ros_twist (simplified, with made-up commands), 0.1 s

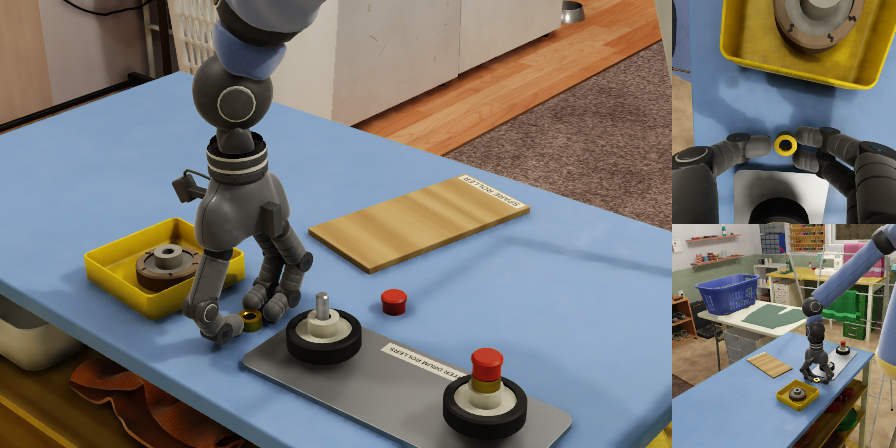R 615 -223 5, 0 0 -100, 98 17 0, 24, tips 0 -25 158, 15 21 160, -15 21 160. Base. Camera 21 -1044 654, 58 66 -47, 74 -67 -2

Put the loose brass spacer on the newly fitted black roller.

twist: {linear: {x: 0.000, y: 0.000, z: 0.000}, angular: {x: 0.00, y: 0.00, z: 0.00}}
gripper: {position: 0.016}
thumb: {thumb_x: 0.000, thumb_y: 0.021, thumb_z: 0.001}
index: {index_x: 0.000, index_y: -0.013, index_z: 0.000}
middle: {middle_x: 0.000, middle_y: -0.012, middle_z: 0.000}
cmd_vel: {linear: {x: 0.000, y: 0.000}, angular: {z: 0.00}}
